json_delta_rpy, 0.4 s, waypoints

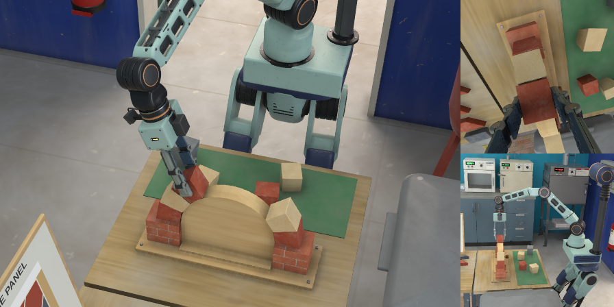R 612 -94 196, 0 34 -94, -100 -1 0, 49. Base. Camera 1745 302 1372, -71 -19 -68, -27 96 1

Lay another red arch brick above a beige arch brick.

{"arm": {"position": {"x": -0.3, "y": 0.0, "z": -3.9}, "rotation": {"roll": -0.1, "pitch": -0.2, "yaw": 0.3}, "grip": 0.49}, "base": {"forward": -0.3, "left": -0.1, "turn_left": 0.0}}
